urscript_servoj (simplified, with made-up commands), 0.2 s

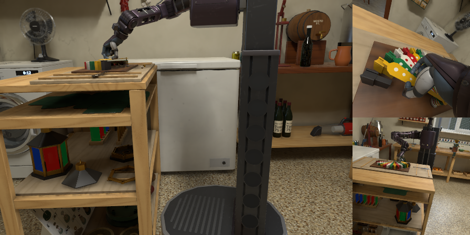R joints 83 47 -101 110 41 -66 97, 540 -139 892, 5 16 -99, 96 -28 0, 14, tips 13 17 91, 15 51 92, 6 36 58, -8 35 51, -18 34 46. Torso joints 653. Base. Camera -64 953 944, 25 -93 -27, -97 -25 -2
servoj([1.4460, 0.8144, -1.7575, 1.9115, 0.7129, -1.1538, 1.6858])
rq_move(211)
set_thumb([0.013, 0.017, 0.091])
set_index([0.015, 0.051, 0.092])
set_middle([0.006, 0.036, 0.058])
set_ring([-0.008, 0.035, 0.051])
set_little([-0.018, 0.034, 0.046])
set_torso([0.653])
set_base([0.000, 0.000, 0.0000])

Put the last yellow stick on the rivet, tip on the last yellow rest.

servoj([1.4396, 0.8140, -1.7585, 1.9104, 0.7053, -1.1517, 1.6898])
rq_move(221)
set_thumb([0.013, 0.018, 0.090])
set_index([0.015, 0.047, 0.090])
set_ring([-0.008, 0.034, 0.052])
set_base([0.000, 0.000, 0.0001])
